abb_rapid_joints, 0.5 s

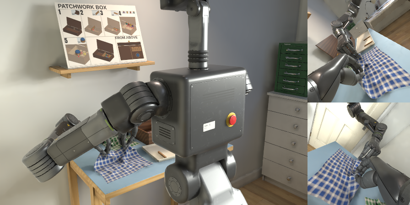R joints 64 30 -80 91 103 -44 -48, 425 37 77, -1 26 -97, -3 96 26, 0, tips 16 45 121, 23 58 124, 6 55 123, -10 43 56, -22 42 51. L joints 39 50 -46 98 -77 63 119, 419 154 77, 2 -26 -97, -7 96 -26, 0, tips 16 -43 123, 24 -57 125, 6 -55 124, -10 -43 56, -22 -42 51. Torso joints 321. Base. Camera -631 630 604, 79 -56 -26, -59 -81 -2
T_ROB_R: MoveAbsJ [63.8,29.6,-80.5,91.0,102.5,-44.5,-48.4], vmax, fine, tool0;
T_ROB_R: g_MoveTo 0.0;
T_ROB_R: Set_thumb [16.3,44.7,121.3];
T_ROB_R: Set_index [23.1,57.5,124.2];
T_ROB_R: Set_middle [5.9,55.3,123.3];
T_ROB_R: Set_ring [-10.1,42.7,55.6];
T_ROB_R: Set_little [-22.1,42.0,50.7];
T_ROB_L: MoveAbsJ [38.8,49.5,-46.0,97.9,-77.4,62.8,119.0], vmax, fine, tool0;
T_ROB_L: g_MoveTo 0.0;
T_ROB_L: Set_thumb [16.3,-43.2,122.7];
T_ROB_L: Set_index [23.9,-57.2,125.3];
T_ROB_L: Set_middle [6.1,-55.2,124.0];
T_ROB_L: Set_ring [-10.1,-42.7,55.7];
T_ROB_L: Set_little [-22.0,-41.6,50.7];
Set_torso [320.7];
Set_base [0.0,0.0,0.0];

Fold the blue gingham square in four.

T_ROB_R: MoveAbsJ [64.6,31.8,-84.4,98.6,97.8,-40.6,-41.6], vmax, fine, tool0;
T_ROB_R: g_MoveTo 0.1;
T_ROB_R: Set_thumb [17.1,51.3,118.9];
T_ROB_R: Set_index [22.1,51.6,122.1];
T_ROB_R: Set_middle [5.6,51.9,121.8];
T_ROB_R: Set_ring [-10.3,42.9,55.4];
T_ROB_R: Set_little [-21.5,41.4,51.2];
T_ROB_L: MoveAbsJ [33.2,54.2,-44.4,106.3,-78.9,59.3,122.3], vmax, fine, tool0;
T_ROB_L: g_MoveTo 0.4;
T_ROB_L: Set_thumb [16.5,-53.8,118.4];
T_ROB_L: Set_index [22.2,-49.1,122.3];
T_ROB_L: Set_middle [6.3,-50.1,121.8];
T_ROB_L: Set_ring [-10.6,-42.1,56.2];
T_ROB_L: Set_little [-21.2,-41.6,51.4];
Set_base [0.0,0.1,0.0];
